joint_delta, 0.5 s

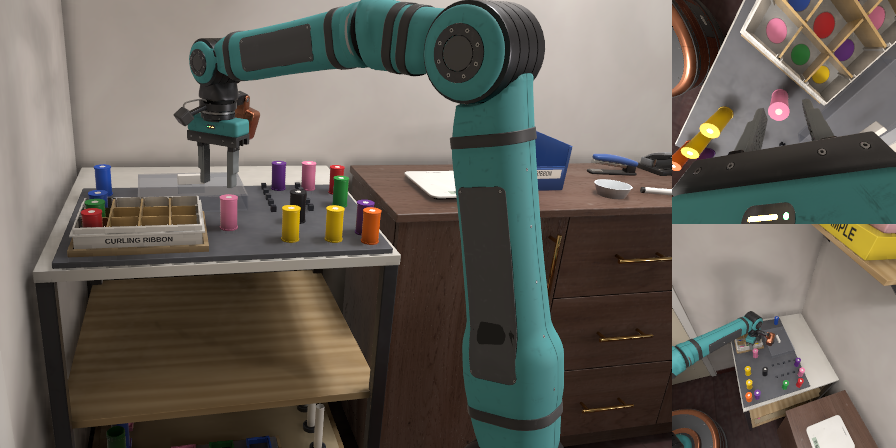R joints -18 9 94 0 77 70, 710 214 119, 0 0 -100, 79 62 0, 50. Camera -419 592 481, 81 -47 -35, -48 -88 6

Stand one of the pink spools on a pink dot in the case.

R516497521497482484500
